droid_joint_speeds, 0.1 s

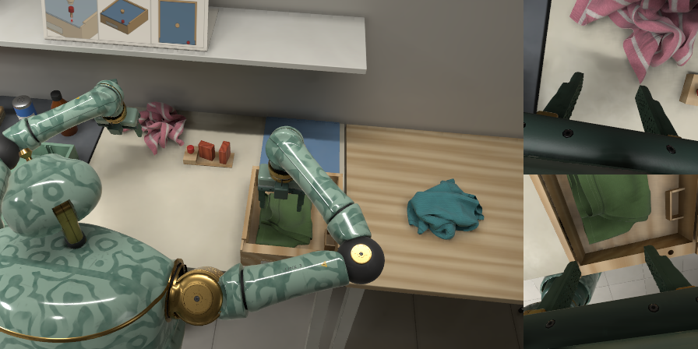R joints 140 73 -108 119 149 -123 84, 431 -351 182, 0 0 -100, 7 -100 0, 80. L joints 98 25 -73 83 100 -113 94, 661 139 113, 36 4 -93, 7 -100 -2, 66. Torso joints 201. Base. Camera -340 -425 1213, 64 10 -77, 18 -98 2

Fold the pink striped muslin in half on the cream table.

[0.00, 0.00, 0.00, 0.00, 0.00, 0.00, 0.00, 0.27, -0.11, -0.37, 0.03, -0.78, -0.23, 0.25, -0.50, 0.46, 0.000, 0.000, 0.000, 0.00]
